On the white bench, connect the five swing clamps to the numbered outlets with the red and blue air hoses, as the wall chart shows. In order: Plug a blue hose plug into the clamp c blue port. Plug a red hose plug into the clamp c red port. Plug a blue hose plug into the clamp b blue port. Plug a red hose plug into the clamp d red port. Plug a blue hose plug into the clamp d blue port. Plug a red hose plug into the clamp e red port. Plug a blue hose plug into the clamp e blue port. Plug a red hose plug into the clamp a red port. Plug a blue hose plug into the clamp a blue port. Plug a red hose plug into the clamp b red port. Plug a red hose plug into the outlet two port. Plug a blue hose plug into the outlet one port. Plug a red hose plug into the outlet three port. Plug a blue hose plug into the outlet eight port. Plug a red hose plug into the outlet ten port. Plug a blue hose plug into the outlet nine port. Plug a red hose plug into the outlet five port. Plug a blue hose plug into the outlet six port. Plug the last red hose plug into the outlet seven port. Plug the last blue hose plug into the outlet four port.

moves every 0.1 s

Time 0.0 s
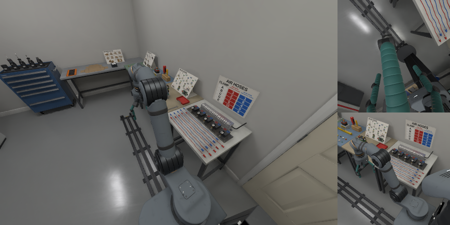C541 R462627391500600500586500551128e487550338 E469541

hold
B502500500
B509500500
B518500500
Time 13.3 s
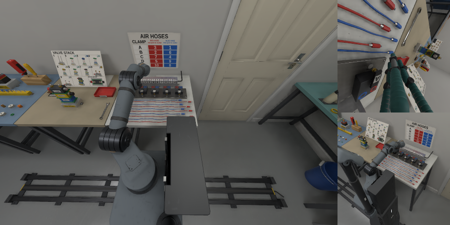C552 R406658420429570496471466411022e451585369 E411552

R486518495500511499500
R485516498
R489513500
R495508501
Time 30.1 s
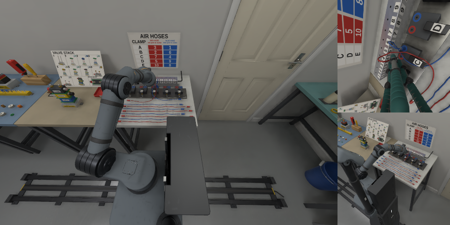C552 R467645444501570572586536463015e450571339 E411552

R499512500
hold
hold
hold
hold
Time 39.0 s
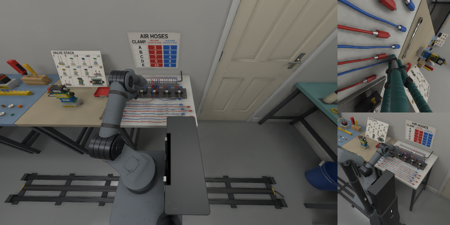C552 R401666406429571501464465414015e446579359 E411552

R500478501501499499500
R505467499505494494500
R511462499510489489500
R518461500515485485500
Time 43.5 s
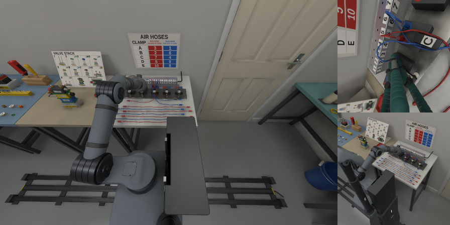C552 R450655445502567574586536465015e441578339 E411552

R500519498
R500522498
R500524498
R500502502499500500500
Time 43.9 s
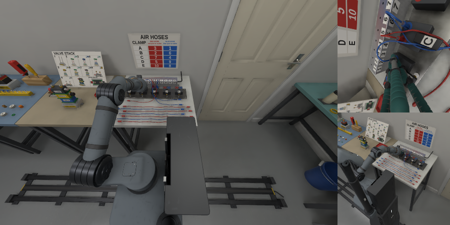C552 R450655446502566575586536465015e441580339 E411552

hold
hold
hold
hold
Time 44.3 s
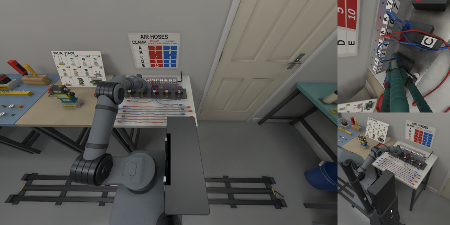C552 R450655445502567574586536465015e441579338 E411552

hold
R500500502
R500499502
hold
hold
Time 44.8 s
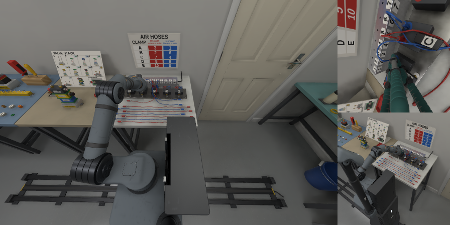C552 R450655445502568574586536465015e441578339 E411552

R500499500501500500510
R500499500501500500506
hold
hold
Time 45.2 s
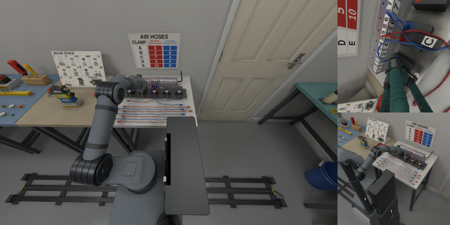C552 R450655445502567574586536465021e441578338 E411552

hold
hold
hold
R500494492
R500486484499500500500
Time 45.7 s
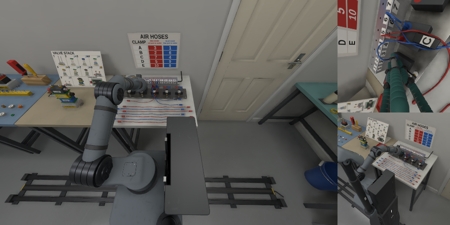C552 R450653442502567574586536465021e441578336 E411552

R504475477497498498500
R510471474495495495500
R519472476489490490500
R527475479484485485500
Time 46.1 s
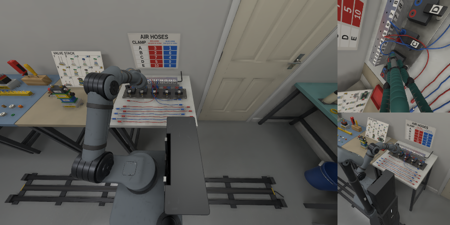C552 R455641433502574567593523472022e442563331 E411552

R534479483481484483500
R537481483481484482500
R538484482481484482500
R538489482481483483500
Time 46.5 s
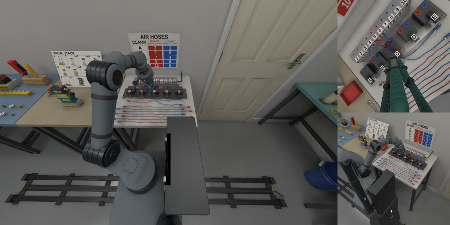C552 R470634425510588546600492494022e447555335 E411552

R539495483481483483500
R539499483481484482500
R537502483482484482500
R536505483482483482500
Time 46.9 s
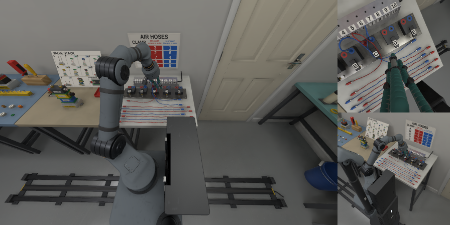C552 R486633417524594525592470524022e452555341 E411552

R536508484481483482500
R535510484481484482500
R534513484482484482500
R532515484482484482500
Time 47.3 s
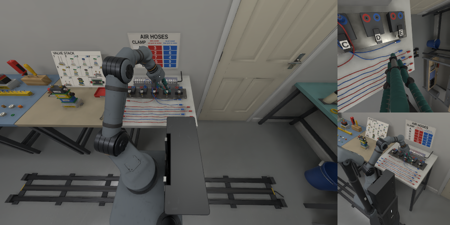C552 R501638410544589508573459554022e454558347 E411552

R531517485482483482500
R530519485482483483500
R529523485482484483500
R529525484483485483500
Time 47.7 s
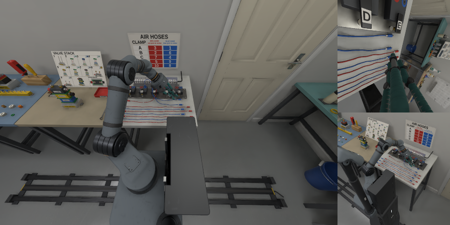C552 R514648403564577499546462580022e453563352 E411552

R527527485489489488500
R524526487495495495500
R518521489
R512515492
